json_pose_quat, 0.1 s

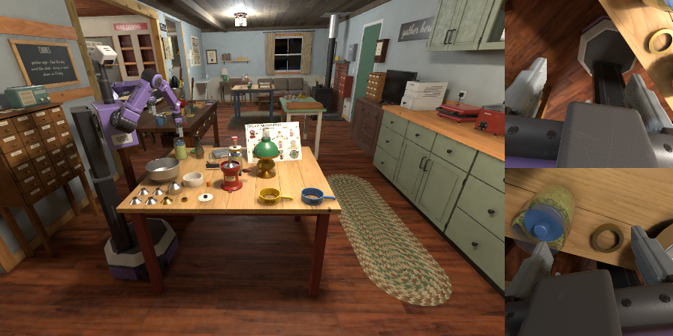R 443 -25 230, 1 0 -100, -18 -98 0, 94. L 344 226 361, 0 0 -100, 0 -100 0, 94. Base. Camera -140 -1699 730, 54 72 -43, 79 -61 -2
{"right": {"position": [0.443, -0.025, 0.230], "rotation": [0.002, -0.996, 0.089, -0.003], "gripper": 0.094}, "left": {"position": [0.344, 0.226, 0.361], "rotation": [0.000, 1.000, 0.000, 0.000], "gripper": 0.094}, "base": [0.000, 0.000, 0.000]}

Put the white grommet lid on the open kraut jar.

{"right": {"position": [0.428, -0.103, 0.224], "rotation": [-0.002, -0.988, 0.154, 0.000]}, "left": {"rotation": [0.000, 1.000, 0.001, 0.000]}}
